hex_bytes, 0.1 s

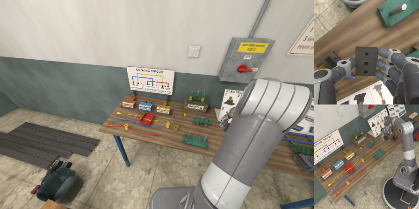R 507 578 463, -1 100 2, -64 -2 77, 44, tips 0 -35 175, 30 32 178, 0 32 178, -30 32 178. Base. Camera 746, 0 63 78, 100 0 0

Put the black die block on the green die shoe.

90F8AB7D07F67EA967CEE800800800800800800800800800800800800800800800
